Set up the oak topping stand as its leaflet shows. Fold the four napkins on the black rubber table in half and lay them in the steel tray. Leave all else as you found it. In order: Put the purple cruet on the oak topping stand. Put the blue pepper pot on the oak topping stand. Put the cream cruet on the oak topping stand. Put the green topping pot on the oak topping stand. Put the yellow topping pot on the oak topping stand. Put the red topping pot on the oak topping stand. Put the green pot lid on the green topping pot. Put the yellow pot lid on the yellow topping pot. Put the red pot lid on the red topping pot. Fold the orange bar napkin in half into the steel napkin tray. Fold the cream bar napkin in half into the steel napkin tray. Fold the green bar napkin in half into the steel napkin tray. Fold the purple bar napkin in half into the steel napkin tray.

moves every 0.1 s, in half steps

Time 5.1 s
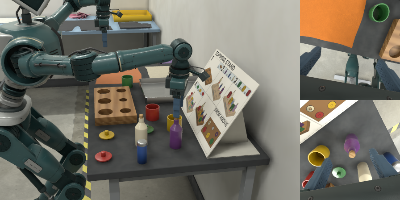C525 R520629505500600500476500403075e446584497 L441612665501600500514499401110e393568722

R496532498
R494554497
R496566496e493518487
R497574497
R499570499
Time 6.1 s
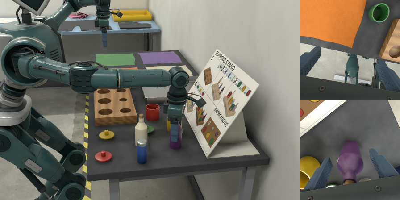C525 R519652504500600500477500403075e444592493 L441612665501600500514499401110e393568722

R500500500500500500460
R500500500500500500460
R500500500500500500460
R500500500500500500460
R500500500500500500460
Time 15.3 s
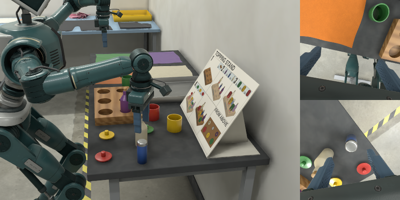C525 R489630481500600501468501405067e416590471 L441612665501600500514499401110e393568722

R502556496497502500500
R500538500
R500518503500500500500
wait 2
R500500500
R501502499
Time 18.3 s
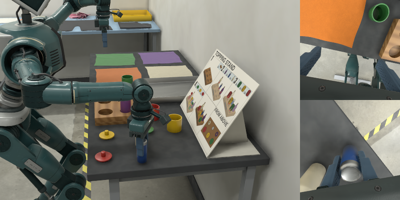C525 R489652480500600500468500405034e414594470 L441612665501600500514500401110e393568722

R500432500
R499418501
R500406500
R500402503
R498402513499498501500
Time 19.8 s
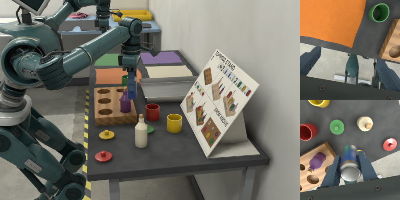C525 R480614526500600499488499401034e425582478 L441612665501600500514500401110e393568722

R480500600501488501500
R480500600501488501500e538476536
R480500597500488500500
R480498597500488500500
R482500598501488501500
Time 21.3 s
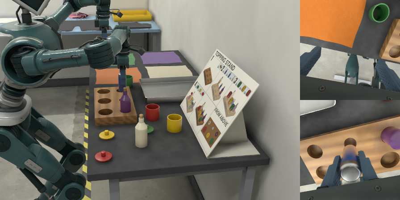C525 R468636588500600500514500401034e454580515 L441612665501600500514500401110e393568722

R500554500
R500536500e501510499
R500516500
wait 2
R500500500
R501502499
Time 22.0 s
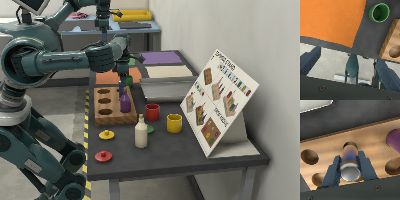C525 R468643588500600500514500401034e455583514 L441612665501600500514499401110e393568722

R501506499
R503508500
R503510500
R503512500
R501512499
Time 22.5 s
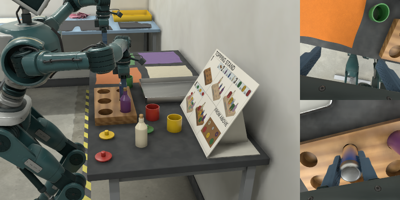C525 R469645588500600500514500401034e455584515 L441612665501600500514499401110e393568722

R500510500
R500510500
R500510500
R500510500
R500512500
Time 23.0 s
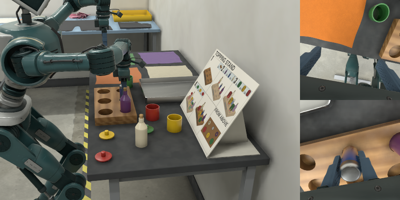C525 R469648588500600500514500401034e456586515 L441612665501600500514499401110e393568722

R500512500
R500512500
R500510500
R500510500
R500510500
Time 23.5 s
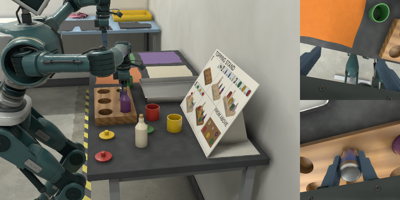C525 R469651588500600500514500401034e456587515 L441612665501600500514499401110e393568722

R500500500
hold
hold
hold
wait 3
R500502500500500500533
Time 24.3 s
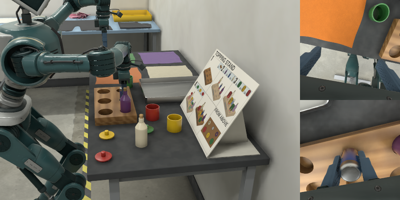C525 R469651588500600500514500401034e456587515 L441612665501600500514499401110e393568722

hold
hold
hold
hold
hold
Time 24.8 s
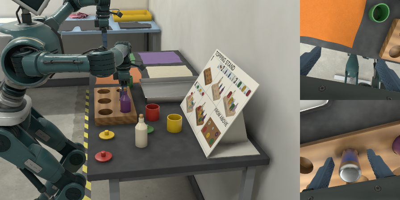C525 R469651588500600500514500401067e456587515 L441612665501600500514499401110e393568722

hold
hold
R500478500
R500454500
R500432500
R499420499
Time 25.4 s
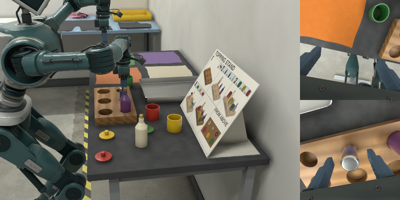C525 R469643588500600500514500401067e455583514 L441612665501600500514499401110e393568722

R500408497
R503408489500502500500
R509428459500506500500
R517458427500510500500e469486442
R524482408501512501500e462498429
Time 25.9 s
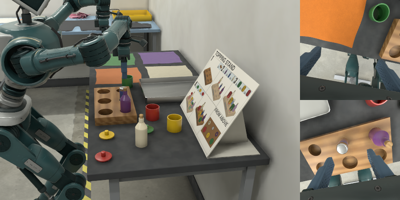C525 R471623580500600500510500400067e450576508 L441612665501600499514499401110e393568722

R524496402500512500500
R523502400499512501500
R526504401499512501500
R526504401500512500500
R524502402500512500500
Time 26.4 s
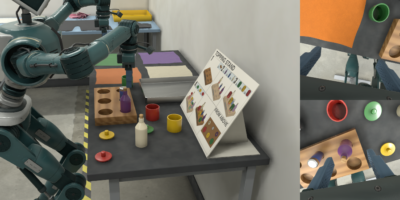C525 R477623553500600501499501400067e439580489 L441612665501600499514499401110e393568722

R524502402500514500500e455512454
R526502401499512499500e459512461
R526500401499512499500e460512466
R526502401500512500500e466514472
R526502401500512500500e466510474
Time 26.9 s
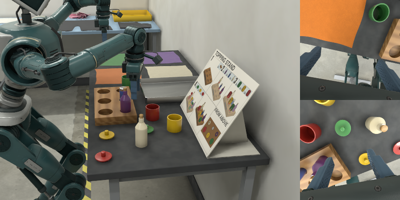C525 R484623526500600501487501401067e427584479 L441612665501600499514499401110e393568722

R524506405499512499500
R520516422
R515528440
R509532465
R505528487
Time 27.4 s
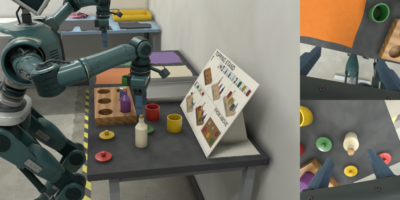C525 R488628507500600501482501402067e422587475 L441612665501600500514499401110e393568722

R501518499
hold
hold
hold
R500514500
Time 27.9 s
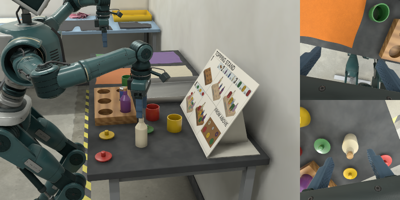C525 R489631507500600500482500402067e422588474 L441612665501600500514499401110e393568722

R499530501
R497550500
R500562500
R500568500501502501500
R500566500
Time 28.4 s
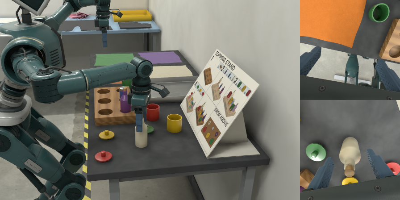C525 R488644507499600500481500402067e421591474 L441612665501600500514499401110e393568722

R500550500
R500532500
R500516500
hold
hold
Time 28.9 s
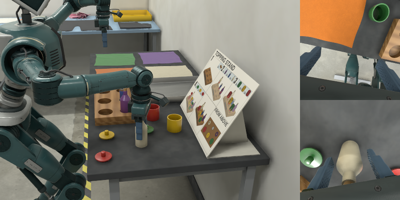C525 R488652507499600500481500402067e421593474 L441612665501600500514499401110e393568722

R500500500500500500460
R500500500500500500460
R500500500500500500460
R500500500500500500460
R500500500500500500460
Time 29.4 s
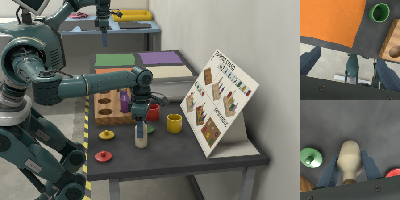C525 R488652507499600500481500402043e421593474 L441612665501600500514499401110e393568722

R500500500500500500490
R500500500500500500490
R500500500500500500490
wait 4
R500478500
R500454500
R500430500
R500414500e504474504
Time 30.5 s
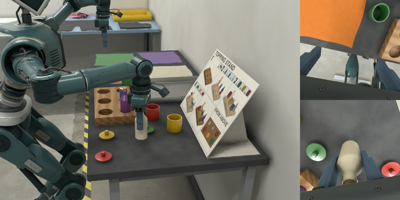C525 R488641507499600501481501402043e421592474 L441612665501600500514499401110e393568722

R499402501
R498396504
R495400515497496500500
R490408534497494500500
R482432560500492500500
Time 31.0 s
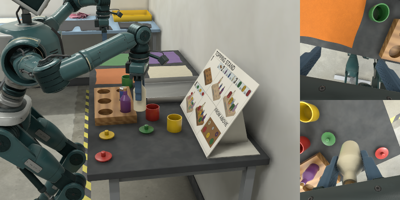C525 R487615512500600500483500401043e424584476 L441612665501600500514500401110e393568722

R475460582500490500500
R470482595500490500500e526480522
R469494599500490500500e524476524
R469500599501488501500
R470500601501488501500
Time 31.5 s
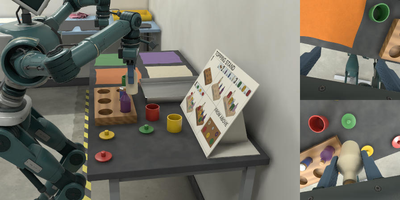C525 R479612538500600500494500400043e431579483 L441612665501600500514500401110e393568722

R470500601501490501500
R470500601500490500500
R470502601500488500500
R472504599500488500500e541478557
R474506599501490501500e540476564
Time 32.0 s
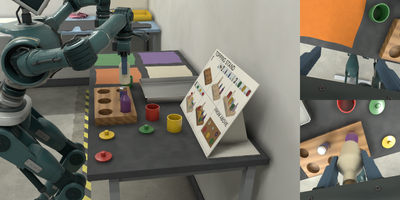C525 R472612563500600499503499400043e442574496 L441612665501600500514500401110e393568722

R480508600500490500500
R483512600500488500500
R484514601501488499500
R487516601501490499500
R487518601501490501500e529494588
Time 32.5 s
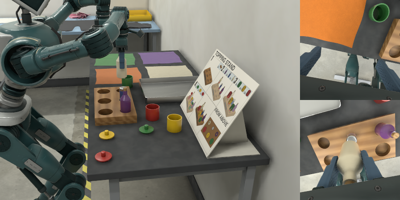C525 R467617593500600499514499401043e453571517 L441612665501600500514500401110e393568722

R489524600501490501500e523496590
R489530597501490499500
R491550582
R493570563
R497576538
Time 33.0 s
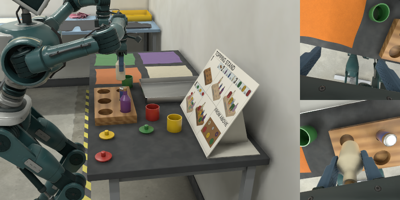C525 R464630614500600499520499402043e458574538 L441612665501600500514500401110e393568722

R499572517
R501554504
R500538500
R500518500
hold
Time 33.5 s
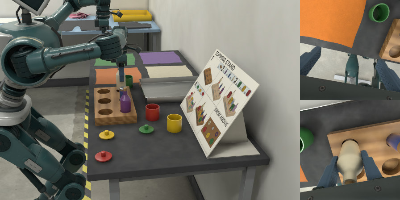C525 R464641616500600500519500402043e460581541 L441612665501600500514499401110e393568722

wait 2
R501502499
R500504500
R500508500
R500510500
R500510500
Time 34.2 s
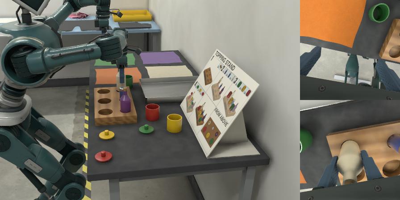C525 R465643615500600500519500402043e460581541 L441612665501600500514499401110e393568722

R500510500
R500512500
R500512500
R500510500
R500510500
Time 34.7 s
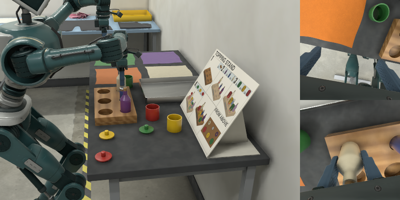C525 R465646615500600500519500402043e460583541 L441612665501600500514499401110e393568722

R500510500
R500510500
R500510500
R500510500
R500510500
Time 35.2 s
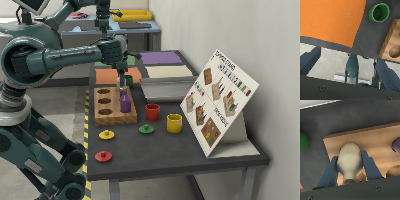C525 R465648615500600500520500402043e460584541 L441612665501600500514499401110e393568722

R500500500
hold
hold
hold
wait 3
R500502500500500500523
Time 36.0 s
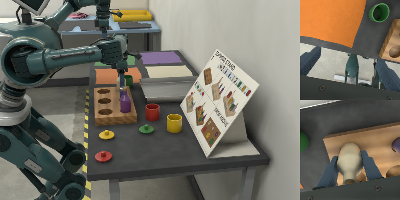C525 R465648615500600500520500402043e460585541 L441612665501600500514499401110e393568722

hold
hold
hold
hold
hold
R500478500
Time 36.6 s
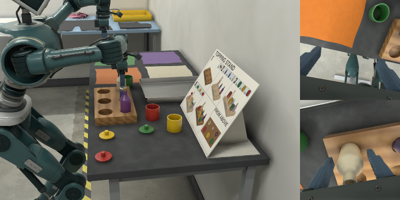C525 R465649615500600500519500402066e460585541 L441612665501600500514499401110e393568722

R500454500
R500432500
R500418500
R503406494
R511408485 L501500499500500500472
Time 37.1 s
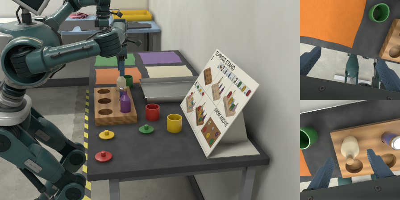C525 R465633615500600500520500402066e459576540 L441612665501600500514499401110e393568722

R529436457499502501500 L507504496
R547470433500506500516 L516510491500502500500
R559492419500508500500e492500432 L523516487
R560500415500508500500 L529518484500502500500
R560502415500508500500 L532520482500504500500
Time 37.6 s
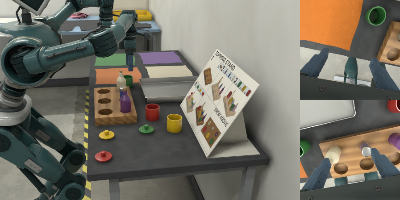C525 R477621598500600500514500401082e456574526 L445615662500600500513500401082e398568720

R560504415500508500500 L536522480500504500500
R560504415500508500500 L536522480
R562502416500508500500 L536522480500504500500
R560502418499508499500 L536522480
R560502415499508499500 L535524479500504500500
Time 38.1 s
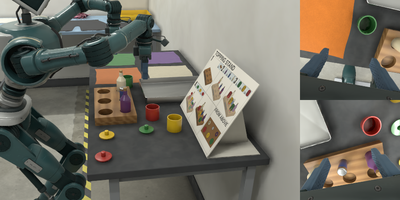C525 R493622575500600500507500400082e453577512 L455621657500600500510500400082e407568715

R560504415500508500500e488500473 L535522479
R559504416500508500500e490502477 L535524482500504500500
R559500416499508499500e492504483 L533526483
R560502415499508499500 L530530483500504500500
R562502416500508500500 L526534484e525504480
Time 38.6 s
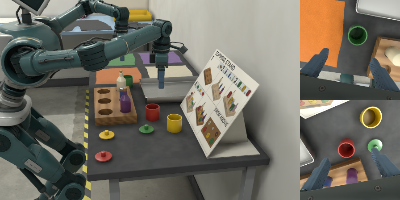C525 R509622552500600500500500400082e450579506 L464628652499600500506500400082e416570709

R559508419500508500500 L523536487500504497500
R550532430499508499500 L520540490
R538558446499508499500 L516542491500502500500
R521572473 L510538493500502500500
R507570490 L507534496500504500500
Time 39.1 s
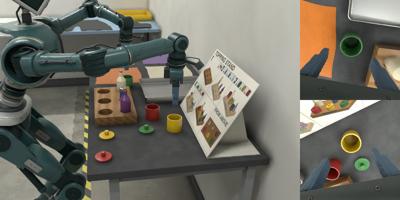C525 R520633536499600500493500400082e452584506 L469638649500600500504500400082e421573706

R500554500 L504524499
R500536503 L503516500
R500518503 L501508499
hold
R500500500
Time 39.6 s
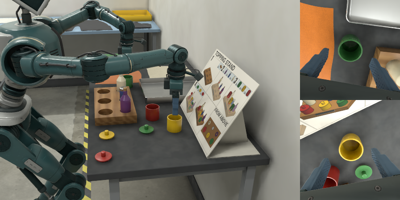C525 R520642536500600500493500400082e452588505 L469642649500600500502500400082e422575706

hold
R500502500 L500500500
R500510500 L500508500
R500520497 L500520500
R500532497 L499532499
R499542496 L499540499
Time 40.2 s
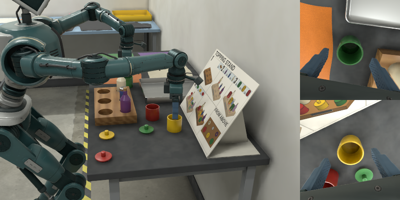C525 R520647535500600500494500400082e452590505 L469647649500600500502500400082e422577706

R500546497 L500546500
R499546499 L500544500e506512497
R500534500 L500534500
R499522499 L500522500
R500510500501500499500
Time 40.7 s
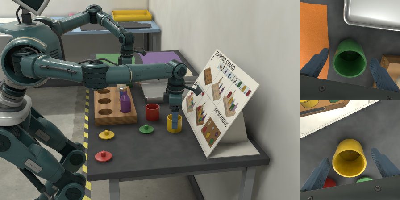C525 R520656535500600500494500400082e452594505 L469656649500600500502500400082e424580705

hold
L500500500
R500500500500500500460 L500500500500500500460
R500500500500500500460 L500500500500500500460
R500500500500500500460 L500500500500500500460
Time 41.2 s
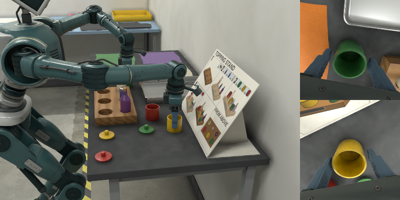C525 R520656535500600500494500400064e452595504 L469656649500600500502500400068e424581705

R500500500500500500460 L500500500500500500460
R500500500500500500460 L500500500500500500460
R500500500500500500490 L500500500500500500490
R500500500500500500490 L500500500500500500490
R500500500500500500490 L500500500500500500490
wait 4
L500478500
L497454500
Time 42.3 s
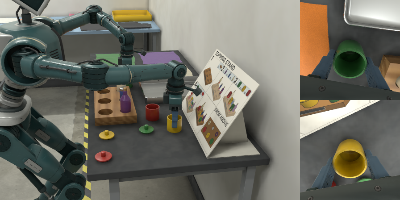C525 R520656535500600500494500400057e452595504 L469655649500600500502500400057e424580705

L489432497
L475426493
L448436485e475464512
L423456478e472466514
L409478469
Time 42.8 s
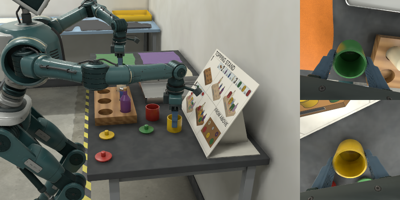C525 R520656535500600500494500400057e452594504 L458638646500600500502500400057e418572708

L411490459500500500500
L429496437
L453498416
L479500403e553476424
L499500398500500500500e556480408
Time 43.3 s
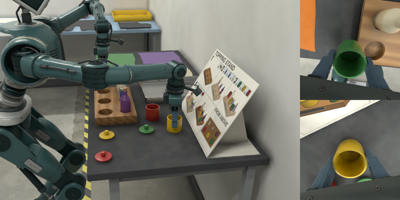C525 R520656535500600500494500400057e452594504 L442637628500600500502500400057e424567699

L509500397e554488405
L512500394e547494403
L512500394e538496403
L510500396e531500404
L512498397e525504403
